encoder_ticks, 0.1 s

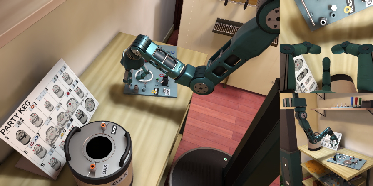R joints 8 18 100 -23 -86 -148, 511 -108 938, 0 0 -100, -70 72 0, 26, tips 0 -21 136, 18 11 137, -18 10 136. Torso joints 753. Base. Camera 321 665 1705, 14 -67 -73, -98 -20 0
2144,2255,3191,1785,1075,367,26,0,-21,136,18,11,137,-18,10,136,753,0,0,2048

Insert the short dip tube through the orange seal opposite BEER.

2220,2223,3178,1771,1109,403,26,0,-21,136,18,11,137,-18,11,136,753,0,0,2048
